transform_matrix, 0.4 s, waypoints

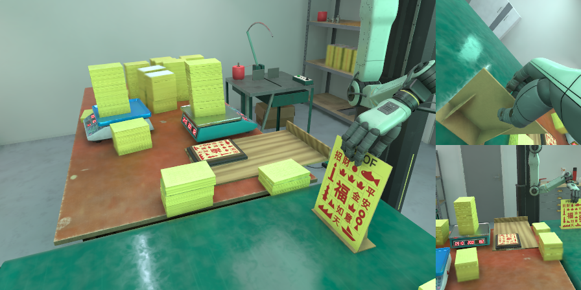R 402 220 1031, 18 -20 -96, 97 -14 21, 30, tips 20 32 148, 27 81 150, 5 81 150, -16 81 145. Base. Camera 1111 614 1439, -48 -76 -44, -83 55 -4
matrix: 0.174 0.968 0.181 0.402 0.971 -0.138 -0.197 0.220 -0.165 0.210 -0.964 1.031; gripper: 0.030; thumb: 0.020 0.032 0.148; index: 0.027 0.081 0.150; middle: 0.005 0.081 0.150; ring: -0.016 0.081 0.145
base: 0.000 0.000 0.000

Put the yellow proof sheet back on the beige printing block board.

matrix: 0.173 0.968 0.181 0.402 0.971 -0.137 -0.196 0.220 -0.165 0.210 -0.964 1.031; gripper: 0.017; thumb: 0.020 0.037 0.148; index: 0.027 0.072 0.150; middle: 0.005 0.073 0.150; ring: -0.016 0.073 0.145
